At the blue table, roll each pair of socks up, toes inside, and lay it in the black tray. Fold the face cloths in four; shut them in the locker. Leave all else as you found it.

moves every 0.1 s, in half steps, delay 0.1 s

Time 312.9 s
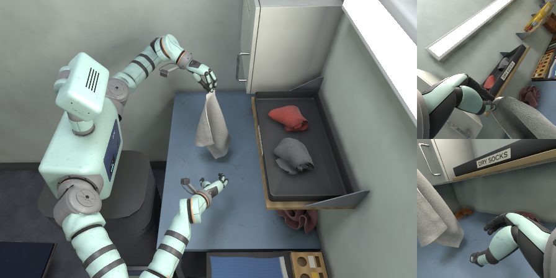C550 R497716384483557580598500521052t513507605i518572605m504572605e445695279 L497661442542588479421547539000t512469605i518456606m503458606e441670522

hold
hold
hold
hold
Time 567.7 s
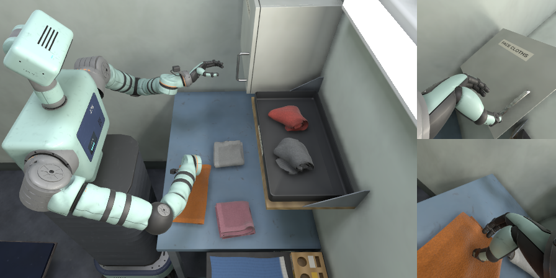C550 R477761423500600500509500600035t513515605i518563605m503564605e457690335 L505665475594486469469500405048t512491605i518430605m504430605e408710505

R498506500
R498506498
R498504498
hold
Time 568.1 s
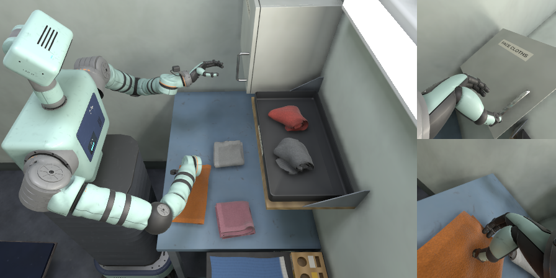C550 R477762423501600500509500600035t513515605i518563605m503563605e456691335 L504665475594486469469500405048t512491605i518430605m504430605e408710505

hold
Rt500506499i500496500m500495500
R498502496t500506500
Ri500496500
Rt500504500i500496500m500496500
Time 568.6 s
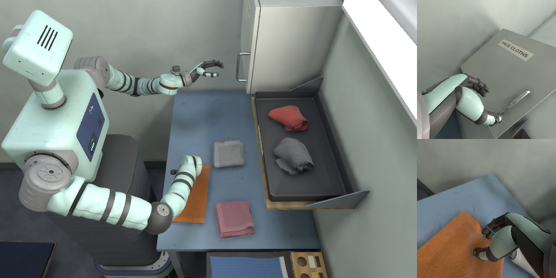C550 R477762423501600500509500600029t513518604i518560605m503560605e456691335 L505665475594486469469500405048t512491605i518430605m504430605e408710505

Rt500505500i500496500m500496500
Ri500496500m500496500
Rt500505499i500496500m500496500
Rt500506499i500496500m500496500
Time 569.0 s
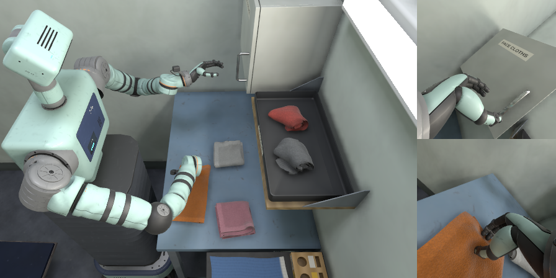C550 R477762423501600500509500600022t512521605i518556605m503556605e456691335 L505665475594486469469500405048t512491605i518430605m504430605e408710505

Rt500505500i500496500m500496500
Ri500496500m500496500
Rt500503500i500496500m500496500
Rt500505500i500495500m500496500
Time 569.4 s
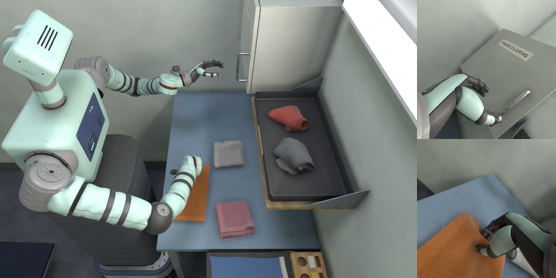C550 R477762423501600500509500600014t513525605i518552605m503552605e456691335 L505665475594486469469500405048t512491605i518430605m504430605e408710505

Rt500506500i500495500m500495500
Ri500495500
Rt500502499i500494499m500495500
Ri500493499m500495500
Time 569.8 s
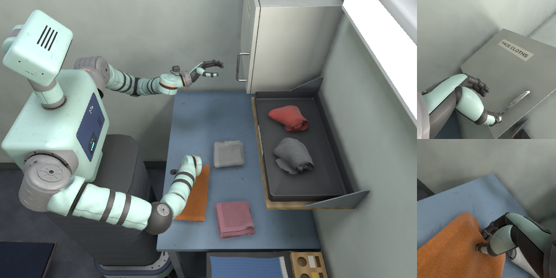C550 R477762423501600500509500600010t512526605i518549606m503549605e457691335 L504665475594486469469500405048t512491605i518430605m504430605e408710505

Ri500493499m500494500
Ri500493499m500494499
Rt501508498i500496498m500497498
Rt502519495i499490496m501495497
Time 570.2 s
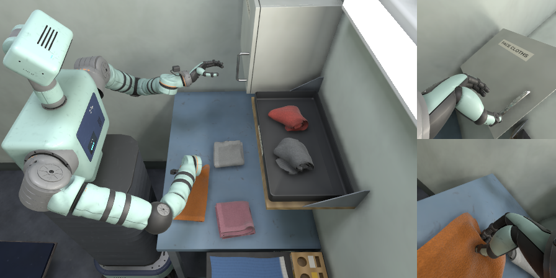C550 R477762423501600500509500600008t512523605i518544606m503545606e457691335 L505665475594486469469500405048t512491605i518430605m504430605e408710505

Rt503528489i498484492m501492495
Rt503531487i498482491m501491495
hold
R498502496m500492496
hold
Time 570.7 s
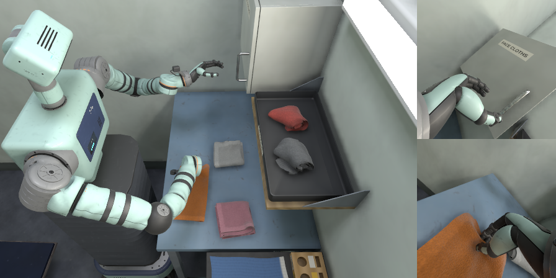C550 R477762423501600500509500600004t512526605i517543605m504544604e457691335 L505665475594486469469500405048t512491605i518430605m504430605e408710505

R499502494i498482491m500491496
hold
R499502494t504529487
hold
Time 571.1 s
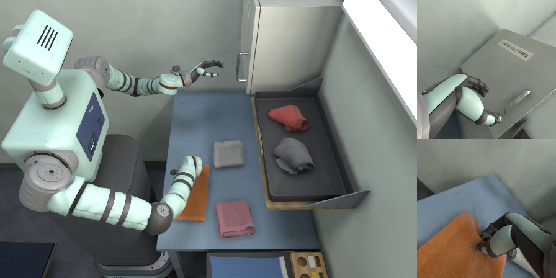C550 R477762422501600500509500600004t512526605i518543605m502543604e457691335 L505665475594486469469500405048t512491605i518430605m504430605e408710505

R497502494
Ri497482491
R497504494
Rt504530487
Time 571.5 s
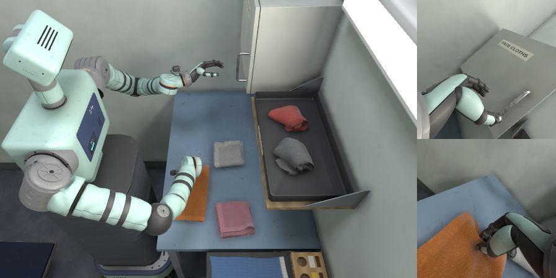C550 R477762422501600500509500600004t512526605i518543605m502543604e457691334 L505665475594486469469500405048t512491605i518430605m504430605e408710505

R499502494
R499502494
Rm502491496
R497502494i497481491
hold
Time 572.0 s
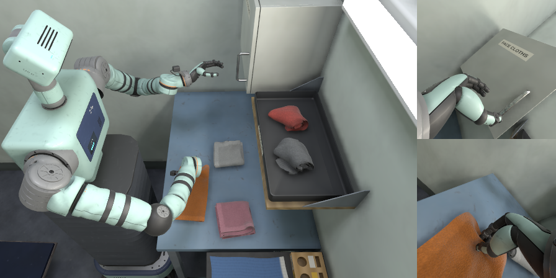C550 R477762422501600500509500600003t512527605i518543606m503543604e456691334 L505665475594486469469500405048t512491605i518430605m504430605e408710505

R497504494
Rt503531487
hold
hold
R499496494502500500500t503531486
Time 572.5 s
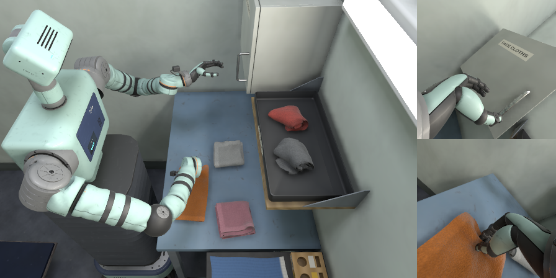C550 R477762421501600500509500600003t513526605i518542606m505543605e456691333 L504665475594486469469500405048t512491605i518430605m504430605e408710505

R497490492504500500500m499490495
R497484492504500500500i497481490
R497482492504500500500
R497480494506500501500t504532486
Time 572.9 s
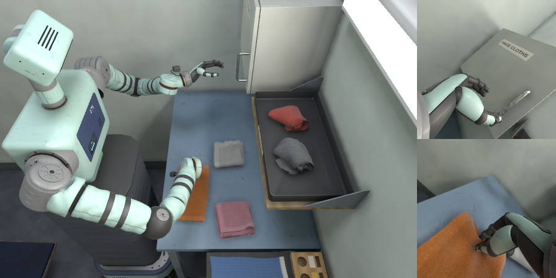C550 R477760420500600502509498600003t512526605i518542606m502542604e457690331 L505665475594486469469500405048t512491605i518430605m504430605e408710505

R497480492506500499500m503491496
R497478490508500499500
R497478486510500499500
R498478484510500499500
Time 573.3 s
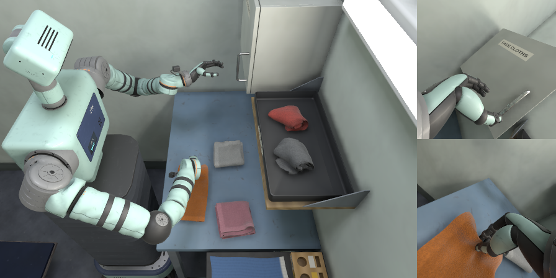C550 R476756419501600507509493599003t513526605i518542605m505542605e456689327 L505665475594486469469500405048t512491605i518430605m504430605e408710505

R498476482510500499500
R496476482510500499500
R496478484510500499500
R497486490
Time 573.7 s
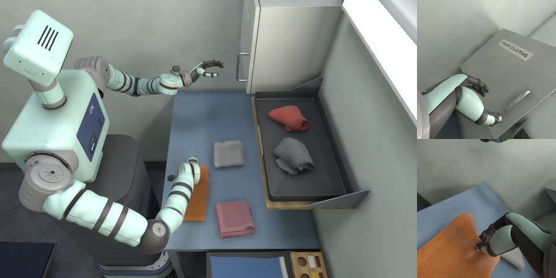C550 R476752415502599514509486599003t513526605i518542605m507542605e455688320 L505665475594486469469500405048t512491605i518430605m504430605e408710505

hold
R498498500502500500500
hold
hold
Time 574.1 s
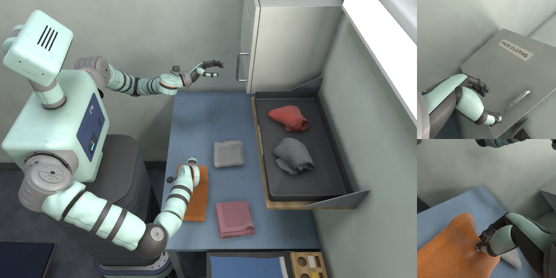C550 R476750414502599517509483598003t513526605i518542605m507542605e454688318 L505665475594486469469500405048t512491605i518430605m504430605e408710505

hold
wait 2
R497490488506500501500
R494482475512500499500
R493480469516500498500
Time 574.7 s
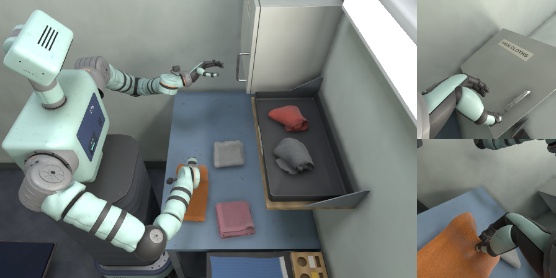C550 R476749413502598520509480598003t513526605i518542605m507542605e454688316 L505665475594486469469500405048t512491605i518430605m504430605e408710505

R495482469516500498500
R495482471516500500500
R492482473516500500500
R495486471514500499500
